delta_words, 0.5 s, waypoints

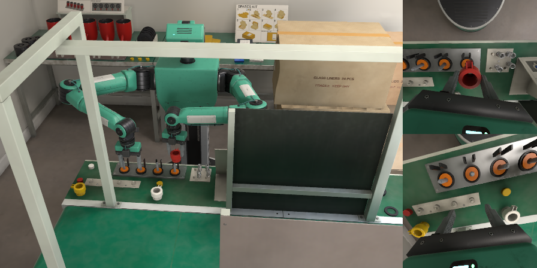R -351 1179 1483, 0 100 -1, 99 0 -12, 72. L -141 1159 1545, 1 100 0, 96 -1 -28, 52. Base. Camera 1293, -1 56 83, 100 2 0

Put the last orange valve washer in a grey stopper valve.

R left 8 up 2 near 3 tipaway 0 L left 11 down 8 near 1 tipaway 0 close 10 B500500500
